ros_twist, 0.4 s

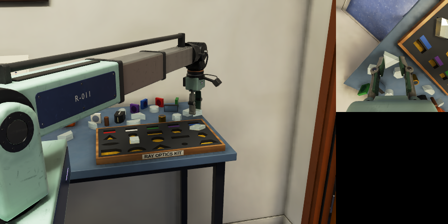R 595 675 51, 0 0 -100, -69 -73 0, 36. Base. Camera 235 -493 462, 20 92 -33, 98 -21 -2

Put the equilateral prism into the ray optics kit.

twist: {linear: {x: -0.203, y: -0.080, z: 0.031}, angular: {x: 0.00, y: 0.00, z: -0.18}}
gripper: {position: 0.027}
cmd_vel: {linear: {x: 0.000, y: 0.000}, angular: {z: 0.000}}
